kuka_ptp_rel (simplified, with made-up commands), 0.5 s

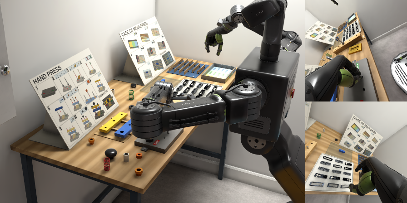R joints 118 98 -86 130 79 -93 48, 343 -420 231, 0 1 -100, 94 -34 -1, 27, tips 15 18 125, 15 76 126, 7 44 74, -10 40 66, -21 39 60. L joints 87 48 -97 127 79 -48 6, 355 59 57, 0 1 -100, -27 96 1, 0, tips 15 -40 124, 22 -51 126, 4 -53 126, -12 -47 121, -27 -49 110. Torso joints 343. Base. Camera -176 1340 828, 39 -81 -43, -90 -44 2

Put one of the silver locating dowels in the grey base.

R: GRIP(27.0)
L: PTP_REL {A1 -0.67, A2 -0.05, A3 -0.30, A4 -0.24, A5 -0.76, A6 0.40, A7 -0.09}
